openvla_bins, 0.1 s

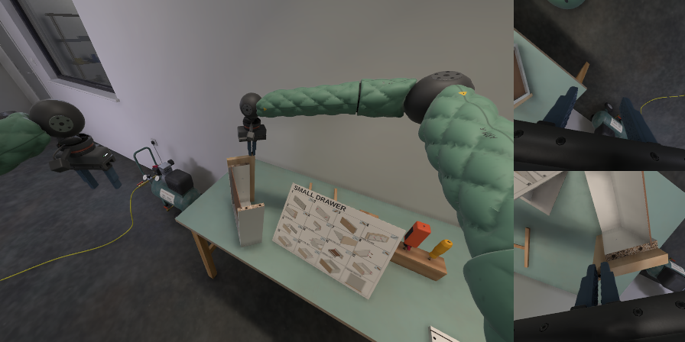R -22 -82 793, -2 74 67, -98 12 -16, 6. L -465 40 554, 0 78 62, -100 0 0, 62. Base. Camera 801, 0 -78 -62

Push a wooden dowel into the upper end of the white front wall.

124 130 130 129 125 125 0 128 128 128 128 128 128 143 128 128 128
